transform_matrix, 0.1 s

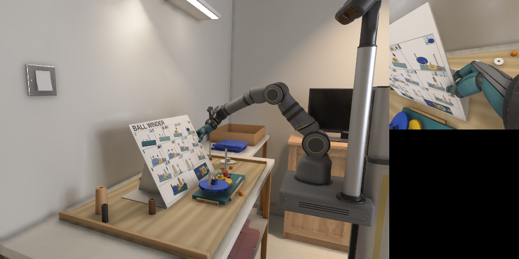R 560 71 152, -25 86 -44, 87 1 -49, 0, tips 13 32 104, 22 42 105, 2 42 104. Base. Camera 89 1149 391, 41 -90 -15, -91 -42 1
matrix: 0.424 0.869 -0.254 0.560 0.504 0.006 0.864 0.071 0.753 -0.494 -0.435 0.152; gripper: 0.000; thumb: 0.013 0.032 0.104; index: 0.022 0.042 0.105; middle: 0.002 0.042 0.104
base: 0.000 0.000 0.000

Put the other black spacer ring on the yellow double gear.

matrix: 0.423 0.869 -0.255 0.560 0.505 0.008 0.863 0.068 0.752 -0.494 -0.435 0.152; thumb: 0.016 0.057 0.092; index: 0.016 0.029 0.099; middle: 0.005 0.032 0.098
